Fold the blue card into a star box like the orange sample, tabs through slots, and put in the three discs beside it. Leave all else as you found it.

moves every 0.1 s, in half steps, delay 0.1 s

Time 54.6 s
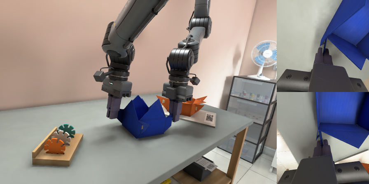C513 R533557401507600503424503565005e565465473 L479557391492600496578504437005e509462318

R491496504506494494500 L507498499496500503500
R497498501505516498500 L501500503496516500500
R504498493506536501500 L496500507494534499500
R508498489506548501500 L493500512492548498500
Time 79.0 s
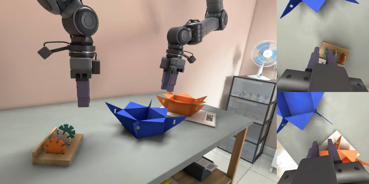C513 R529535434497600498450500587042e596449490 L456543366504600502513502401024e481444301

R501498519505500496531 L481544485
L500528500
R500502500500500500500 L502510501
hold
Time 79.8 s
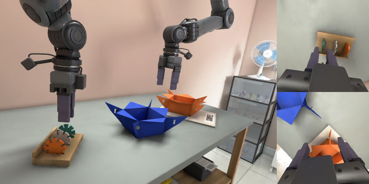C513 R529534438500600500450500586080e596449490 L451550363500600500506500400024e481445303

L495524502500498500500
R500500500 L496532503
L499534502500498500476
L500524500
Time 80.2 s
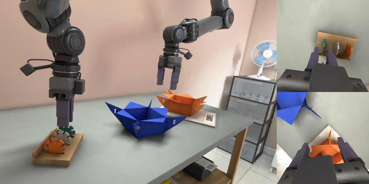C513 R529534438500600500450500586080e596449490 L451556363500600500507500400024e481447306

L500510500
hold
L500502500
hold
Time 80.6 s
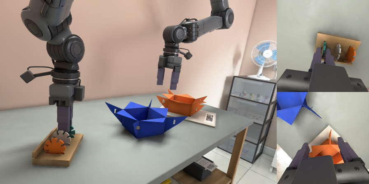C513 R529534438500600500450500586080e596449490 L451558363500600500507500400004e481447307

hold
hold
hold
L500482500
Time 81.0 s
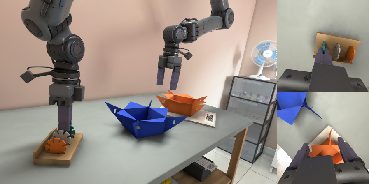C513 R529534438500600500450500586080e596449490 L451558363500600500507500400004e481447307

L500460500
L500448500
L504440505502500501500
L519424515504496502500
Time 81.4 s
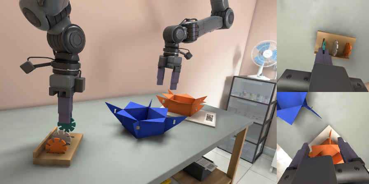C513 R529534438500600500450500586080e596449490 L451549364500600500507500400004e481444302

L540416528505490503500
L566440546512486504500
L589472563515480506500
L602490572517478507500
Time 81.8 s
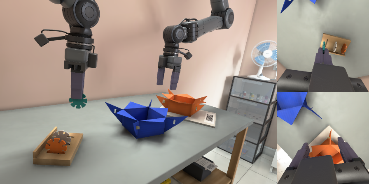C513 R529534438500600500450500586080e596449490 L461534371496600507516507401004e486444297

L603496575519478508500
L599500573520478506500
L599502573520478506500
L599506573520478506500
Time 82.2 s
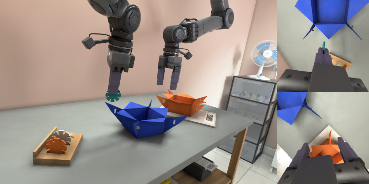C513 R529534438500600500450500586080e596449490 L484533388489598519532521408004e496449296

L597514570520480504500
L585536561519482503500
L571560549516484504500
L542588532510490503500
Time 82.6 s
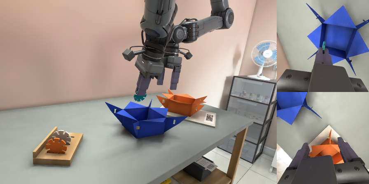C513 R529534438500600500450500586080e596449490 L504539402483594530545534417004e500455305

L516604513
L504582502502500501500
L501546498502500501521
L501518498500500500500
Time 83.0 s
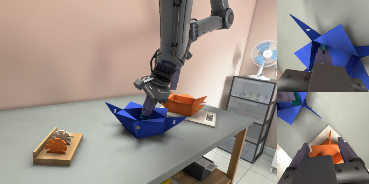C513 R529534438500600500450500586080e596449490 L509558405481593533547538420004e504459312

L499504502
hold
L498500499
hold
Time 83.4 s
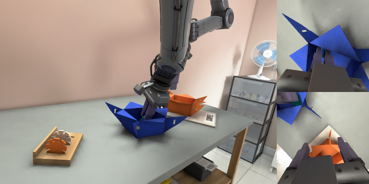C513 R529534438500600500450500586080e596449490 L509559405481593532547538420024e504460313

hold
hold
L498468499
L494436494498502499500
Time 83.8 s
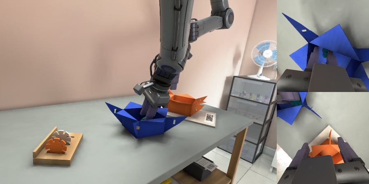C513 R529534438500600500450500586080e596449490 L508558405481593532547537420025e503459311

L476422478494506499500
L455426458491510500500
L431450438488514498500
L414476423484518496500
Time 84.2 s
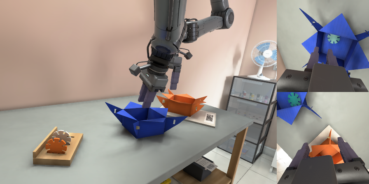C513 R529534438500600500450500586080e596449490 L501542399483594529542533416025e498452299

L406490416482520495500
L407496414480520494500
L409500415480520494500
L406502416480522494500
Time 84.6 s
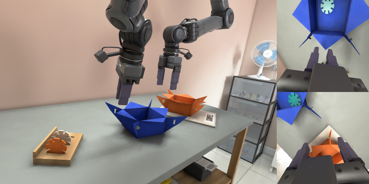C513 R529534438500600500450500586080e596449490 L481540380490598518529520407025e492444292

L406504416483522493500
L408506417483520493500
L413514417483520493500
L420526428486518492500
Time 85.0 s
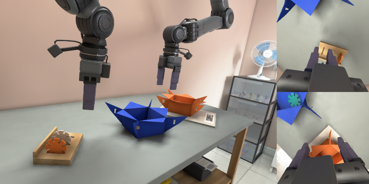C513 R529534438500600500450500586080e596449490 L460541362497600506514506401025e483438292

L451538456491512495500
L482542483
L499528497498502499500
hold
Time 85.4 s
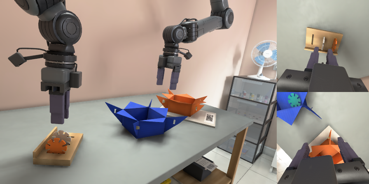C513 R529534438500600500450500586080e596449490 L451549353500600501507501400025e480439296

hold
hold
hold
hold
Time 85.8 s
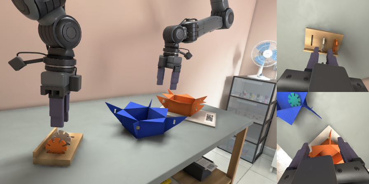C513 R529534438500600500450500586080e596449490 L451549353500600500507500400025e480439296

L499514502
L498530504
L498538504
L499534502500500500476
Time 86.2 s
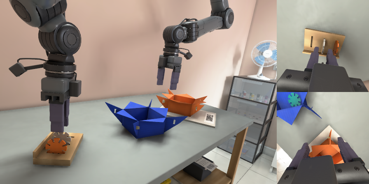C513 R529534438500600500450500586080e596449490 L451555354500600500507500400025e480442299

L500522500
L500512500
hold
hold
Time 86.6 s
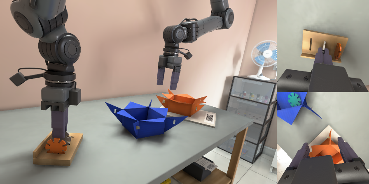C513 R529534438500600500450500586080e596449490 L451558354500600500507500400004e481443300

hold
hold
hold
L500482500
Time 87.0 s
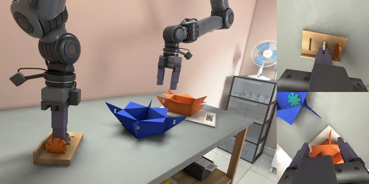C513 R529534438500600500450500586080e596449490 L451558354500600500507500400004e481443300

L500460500
L498444499
L503436504502498501500
L521422520504494502500
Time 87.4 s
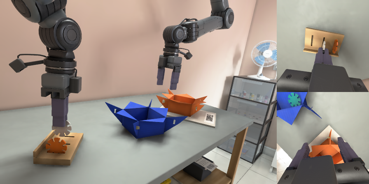C513 R529534438500600500450500586080e596449490 L451546354499600501507501400004e480439295

L542416540507488504500
L567442565515482506500
L586474585519476508500e532514490
L598494593521472507500e539526498
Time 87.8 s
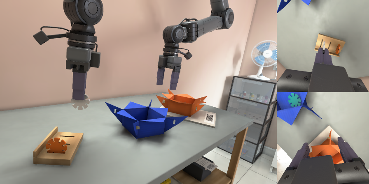C513 R529534438500600500450500586080e596449490 L465534367494599510520511403004e485438290

L597498595523472508500e546530502
L596504592523474508500e548532508
L596512592524476506500e543534516
L588530585522476505500
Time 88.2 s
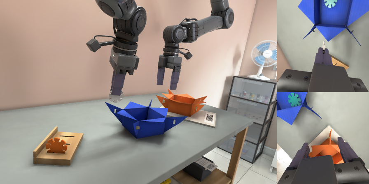C513 R529534438500600500450500586080e596449490 L486535388486596525538528412004e495446293

L575554572520480504500
L545590542512488502500
L518612517505496503500
L503588504
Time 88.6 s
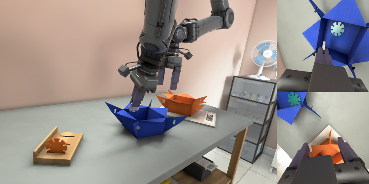C513 R529534438500600500450500586080e596449490 L497552399482593532547537420004e501455303

L500550500500500500521
L498520499500500500500
hold
L501500498
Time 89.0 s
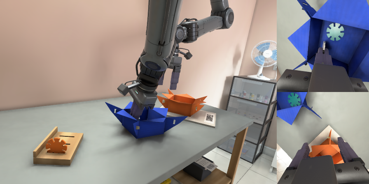C513 R529534438500600500450500586080e596449490 L497559399481593532546538420010e502456307

hold
hold
hold
hold
L498466499
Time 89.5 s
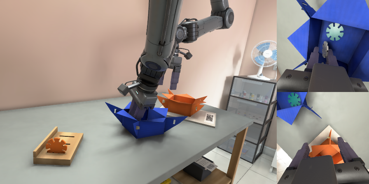C513 R529534438500600500450500586080e596449490 L497559399481593532546537420025e502456306

L492430494498502499500
L472420467494506499500
L450426441488512498500
L431452418481520497500
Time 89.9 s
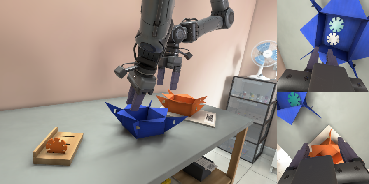C513 R529534438500600500450500586080e596449490 L492543392484594529543533416025e498449296

L416478403480524496500
L411494394478524495500
L411498391479524493500
L411502394480524491500
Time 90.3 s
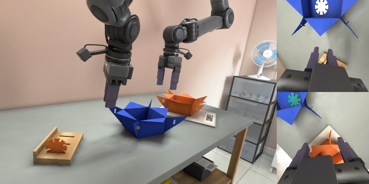C513 R529534438500600500450500586080e596449490 L473540369491598516527518405025e490439287

L411504394480524491500
L414514398480524491500
L421524406481522492500
L450536441488514493500
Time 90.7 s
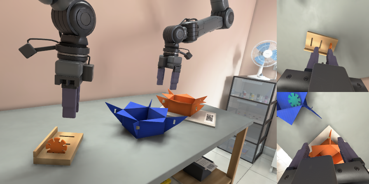C513 R529534438500600500450500586080e596449490 L454543347499600502510502401025e482433287

L483544477495506497500
L499532497
hold
hold
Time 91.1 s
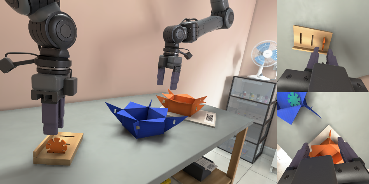C513 R529534438500600500450500586080e596449490 L452549344500600500507500400025e481435290

hold
L506516501
L508530502
L505536503
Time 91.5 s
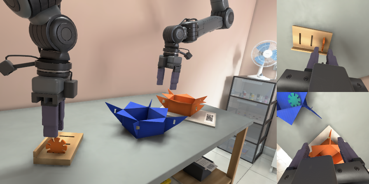C513 R529534438500600500450500586080e596449490 L453552344500600500507500400025e482437291

L502534501500500500476
L500524500
L501512498
hold
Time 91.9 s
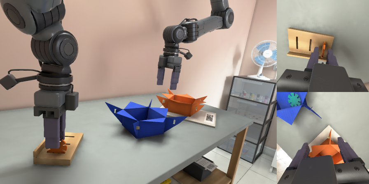C513 R529534438500600500450500586080e596449490 L453558344500600500507500400022e482439294

hold
hold
hold
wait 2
L500480500
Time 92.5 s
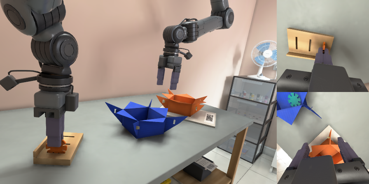C513 R529534438500600500450500586080e596449490 L453558344500600500507500400004e482439294

L500460500
L499448502
L504440505e491470475
L517424518504496502500
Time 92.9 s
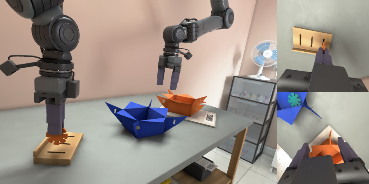C513 R529534438500600500450500586080e596449490 L453547344500600500507500400004e481434289

L535416537507490504500
L561442560512484504500
L581472582515480506500
L589490593517480507500
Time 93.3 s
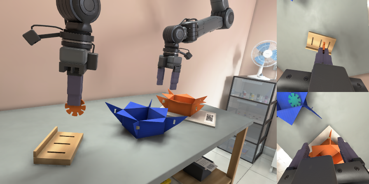C513 R529534438500600500450500586080e596449490 L465534357495600508518509402004e485432284

L591496594517480507500
L588500590520478506500
L588502590520478506500
L586506589520478506500
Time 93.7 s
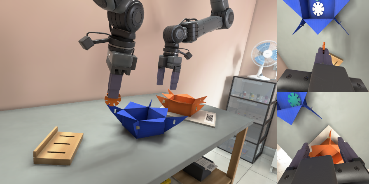C513 R529534438500600500450500586080e596449490 L485534377489597520533523408004e493440287

L585512591520480504500
L578530583519482503500e524546549
L569552571516484504500e520550560
L542584545510490503500
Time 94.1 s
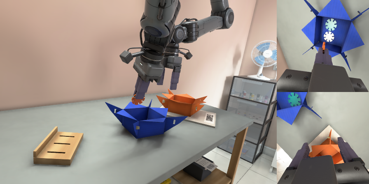C513 R529534438500600500450500586080e596449490 L503540396483593531545536418004e499451297

L517604518504496502500
L504582502
L501546498502500501521
L498518499
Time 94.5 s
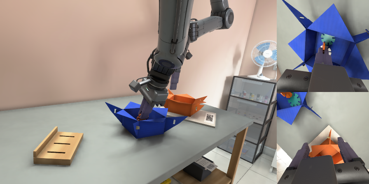C513 R529534438500600500450500586080e596449490 L505557398481593533546538420004e503457306

hold
L498500499
hold
hold
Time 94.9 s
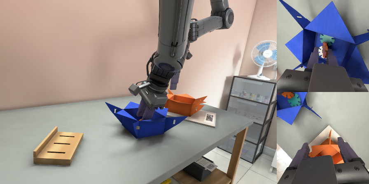C513 R529534438500600500450500586080e596449490 L505558398481593533546538420025e503457306

hold
hold
L500472500
L496440498498500499506
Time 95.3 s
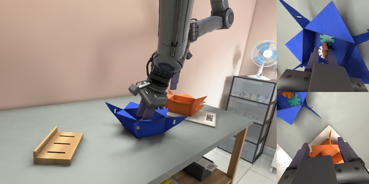C513 R529534438500600500450500586080e596449490 L505555398481593533546538420025e503456305

L483422484495500497500
L466420470491500495520
L444442452487500491500
L427466436480500487517
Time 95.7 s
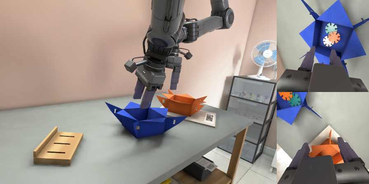C513 R529534438500600500450500586080e596449490 L498540392485595527548531418045e499449295

L420480425478500486500
L417486422477500488516
L416490419475500487500
L421490424476500485506e460496520
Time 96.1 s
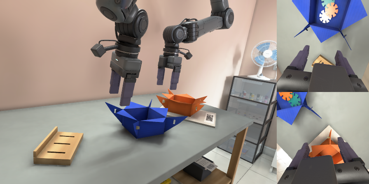C513 R529534438500600500450500586080e596449490 L480536375494599510549512414075e497447293

L438492442482498488500
L460496460487498491500
L484500480
hold
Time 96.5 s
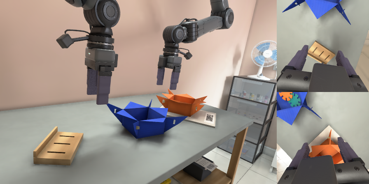C513 R529534438500600500450500586080e596449490 L470534365500600501550500414080e491446295

hold
hold
hold
hold
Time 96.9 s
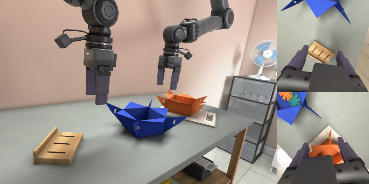C513 R529534438500600500450500586080e596449490 L470534365500600500550500414080e490446295

hold
hold
hold
hold
